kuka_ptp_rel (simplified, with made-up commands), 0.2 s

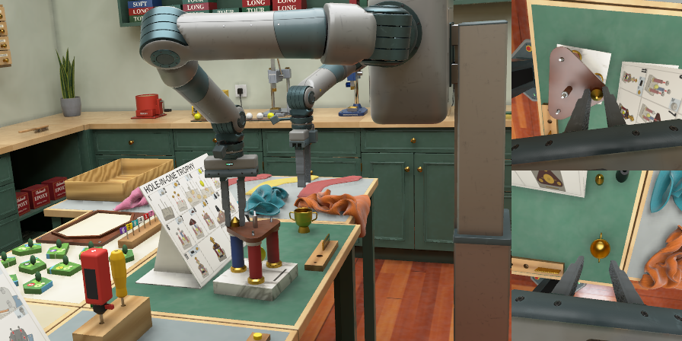R joints 73 61 -104 132 -117 74 -105, 404 -299 168, 0 0 -100, 1 -100 0, 52. L joints 96 24 -131 119 75 -54 -159, 469 121 167, 0 1 -100, 98 22 0, 24. Torso joints 874. Base. Camera -127 1547 642, 34 -91 -22, -94 -34 -6

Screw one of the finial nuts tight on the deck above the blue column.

L: PTP_REL {A1 -0.22, A2 0.26, A3 0.28, A4 0.09, A5 -0.41, A6 -0.06, A7 1.89}
L: GRIP(39.0)
